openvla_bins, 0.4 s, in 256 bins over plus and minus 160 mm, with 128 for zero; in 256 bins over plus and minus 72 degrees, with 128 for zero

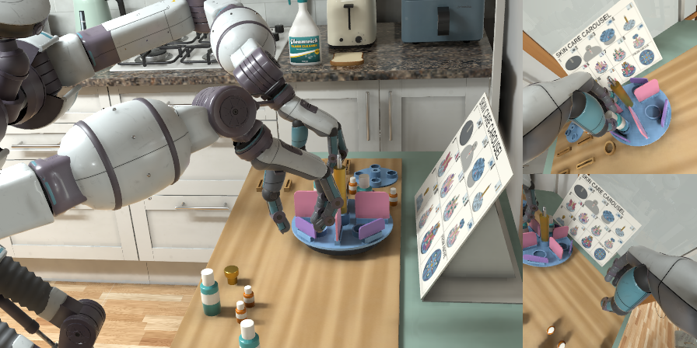R 68 80 1248, 7 90 42, 99 -13 10, 38, tips 21 29 153, 34 87 155, 9 87 155. L 128 -9 1588, 11 91 41, -98 3 21, 13, tips 21 -40 153, 34 -72 155, 9 -74 154. Base. Camera 821, -8 -90 -42

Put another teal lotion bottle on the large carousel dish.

128 128 128 128 128 128 81 128 128 128 128 128 128 128 128 128 129 134 131 128 128 128 1 129 127 128 128 128 128 128 128 128 128 128 128
